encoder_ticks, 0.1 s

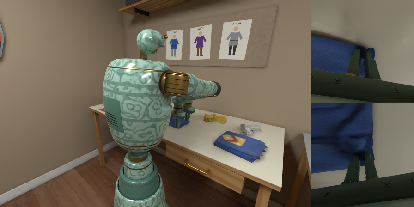R joints 88 9 -114 98 98 -79 108, 383 -3 817, 1 0 -100, 14 -99 0, 12. L joints 72 3 -82 57 95 -97 86, 537 14 817, 0 -1 -100, 4 -100 1, 12. Torso joints 331. Base. Camera -465 -666 1320, 65 70 -29, 73 -68 -1
3044,2152,751,3162,3163,1151,3276,12,2862,2085,1118,2700,3125,942,3027,12,331,0,0,2048

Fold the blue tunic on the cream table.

3040,2146,750,3154,3163,1151,3274,9,2859,2087,1117,2695,3121,946,3019,8,330,0,0,2048
